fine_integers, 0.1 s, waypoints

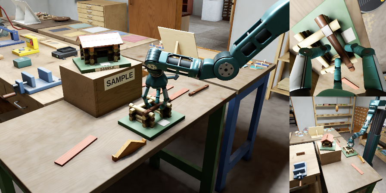R 525 172 100, 0 0 -100, -50 87 0, 41, tips 0 -29 152, 25 14 152, -25 14 152. Base. Camera -140 984 648, 60 -67 -44, -74 -67 1
52529,17238,10007,-8142,30341,-52,4071,0,-2889,15198,2489,1437,15224,-2453,1416,15219,0,0,0

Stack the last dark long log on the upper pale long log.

52425,17230,11518,-7950,30422,0,4247,0,-2965,15194,2557,1503,15222,-2559,1447,15238,10,0,-1
